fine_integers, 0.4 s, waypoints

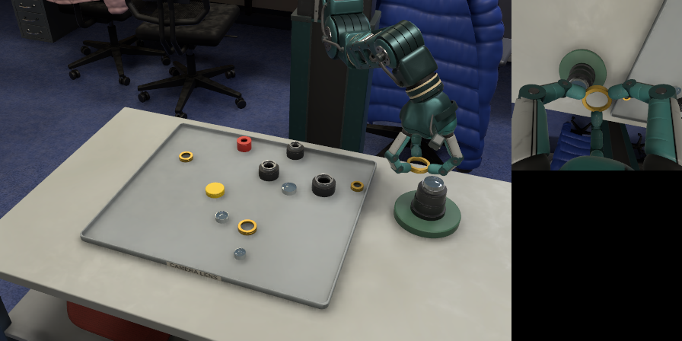R 483 302 129, 0 0 -100, -27 -96 0, 37, tips 0 -27 136, 24 14 135, -23 13 135. Base. Camera 1368 308 755, -75 -28 -60, -34 94 -1
48327,30225,12882,-31082,4309,-44,3685,0,-2654,13585,2360,1363,13526,-2284,1319,13527,0,0,0

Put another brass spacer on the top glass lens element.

46333,33772,11182,-31283,2323,53,2214,0,-1039,12631,143,111,11911,-187,120,12027,-2,0,3
